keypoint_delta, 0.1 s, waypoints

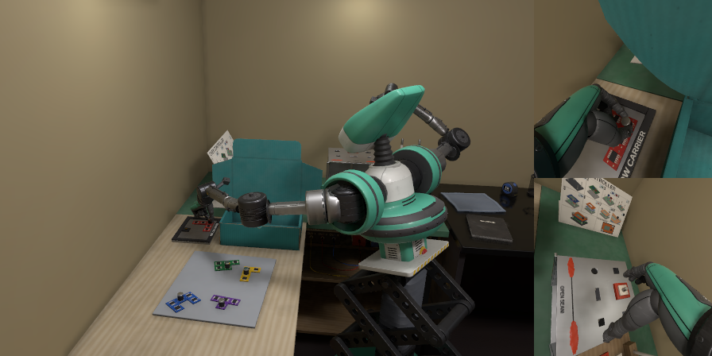R 420 471 1848, 0 100 0, -72 0 70, 96, tips 15 -12 123, 21 106 124, 4 106 125, -13 107 122, -28 104 102. L -234 796 1673, 23 95 19, 65 0 -76, 5, tips 15 -32 124, 16 -60 126, 7 -43 67, -10 -40 59, -21 -40 53. Base. Camera 828, 0 34 94, 100 -1 0

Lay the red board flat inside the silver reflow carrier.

R500500501499500499499500499 L507499513497501502503501495t501488496i502512496m500500498r500499498l500499498 B500500500
